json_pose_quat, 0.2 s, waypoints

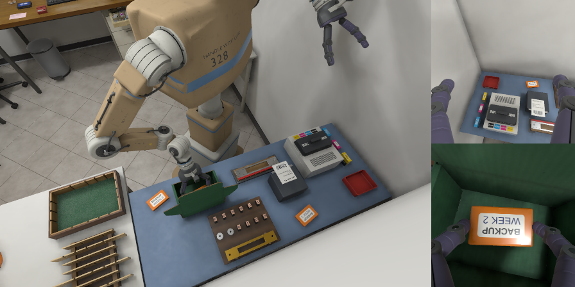R 215 -366 51, 49 -21 -84, -39 -92 1, 79, tips 0 -50 146, 0 45 147. L 428 121 530, 80 -31 -51, -36 -93 0, 126, tips 0 75 146, 0 -74 147. Base. Camera 450 -566 941, -31 42 -85, 81 59 0
{"right": {"position": [0.215, -0.366, 0.051], "rotation": [0.059, 0.941, -0.190, 0.274], "gripper": 0.079, "thumb": [0.000, -0.050, 0.146], "index": [0.000, 0.045, 0.147]}, "left": {"position": [0.428, 0.121, 0.530], "rotation": [0.091, 0.854, -0.161, 0.487], "gripper": 0.126, "thumb": [0.000, 0.075, 0.146], "index": [0.000, -0.074, 0.147]}, "base": [0.000, 0.000, 0.000]}

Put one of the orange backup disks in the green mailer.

{"right": {"position": [0.215, -0.366, 0.030], "rotation": [0.056, 0.942, -0.189, 0.273], "gripper": 0.064, "thumb": [0.000, -0.034, 0.145], "index": [0.000, 0.023, 0.144]}, "left": {"rotation": [0.092, 0.854, -0.161, 0.487]}}
